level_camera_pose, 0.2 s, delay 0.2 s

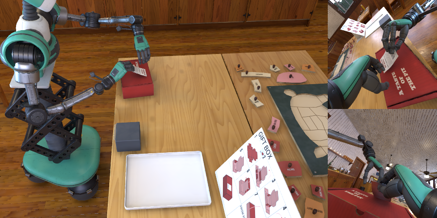R -195 955 1432, 61 34 72, 38 -92 11, 0, tips 16 39 123, 21 49 125, 5 48 125, -13 47 122, -27 49 110. L -140 962 1507, 3 100 1, -26 -1 97, 36, tips 15 -21 125, 20 -72 125, 4 -72 126, -12 -73 121, -27 -75 109. Base. Camera 1892, 0 66 75, 100 1 0
R451739608561534572538408511000t500500500i500500500m500500500r500500500l500500500 L465741627503600501474499597036t500500500i500500500m500500500r500500500l500500500 B500500500

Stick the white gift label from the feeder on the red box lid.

R450741608561534572538408511000t503524489i499483492m500490494
